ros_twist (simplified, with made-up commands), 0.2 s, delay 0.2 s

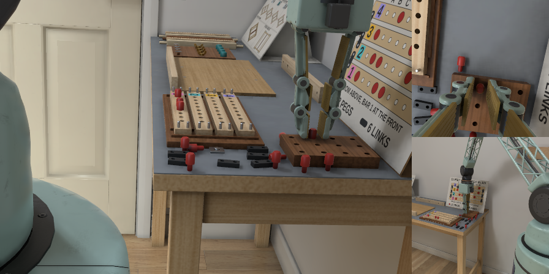R 641 -444 47, 0 0 -100, -1 -100 0, 24. Camera -285 -147 327, 94 -12 -32, -10 -99 6

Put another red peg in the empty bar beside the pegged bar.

twist: {linear: {x: 0.000, y: 0.000, z: 0.000}, angular: {x: 0.00, y: 0.00, z: 0.00}}
gripper: {position: 0.000}
